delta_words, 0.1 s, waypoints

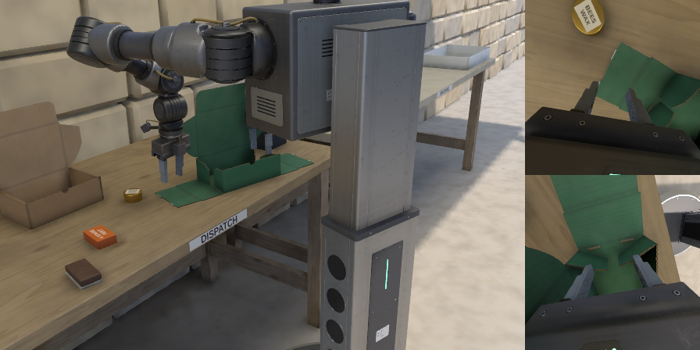R -21 563 1645, 1 100 0, 61 0 -79, 70. L -286 563 1422, -9 99 9, 60 -2 80, 50. Base. Camera 645, -1 37 93, 100 3 0

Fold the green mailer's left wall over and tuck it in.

R left 2 down 10 tipaway 0 close 1 L left 45 down 23 near 18 tipnear 2 cw 13 tipright 1 B500500500
